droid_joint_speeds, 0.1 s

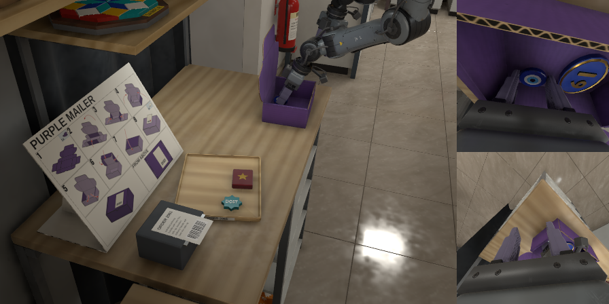R joints -16 17 -29 112 -6 -79 -18, 321 -129 160, 21 2 -98, -83 54 -16, 50. L joints -1 -10 -33 61 32 -41 13, 405 30 22, 40 6 -92, -14 99 0, 50. Torso joints 759. Base. Camera 16 1374 771, 33 -74 -58, -91 -41 1

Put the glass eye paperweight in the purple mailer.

[0.00, 0.00, 0.00, 0.00, 0.00, 0.00, 0.00, 0.46, 0.00, 0.00, 0.00, 0.00, 0.00, 0.00, 0.00, 0.35, 0.000, 0.000, 0.000, 0.00]
